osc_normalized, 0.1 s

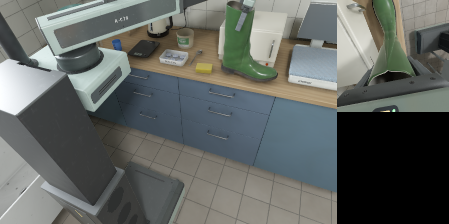R 737 -413 1215, 1 25 -97, -100 1 0, 85. Camera -414 -598 1758, 60 36 -71, 42 -90 -10

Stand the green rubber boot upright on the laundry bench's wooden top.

[0.001, -0.001, -0.046, 0.000, 0.000, 0.000, -0.37]
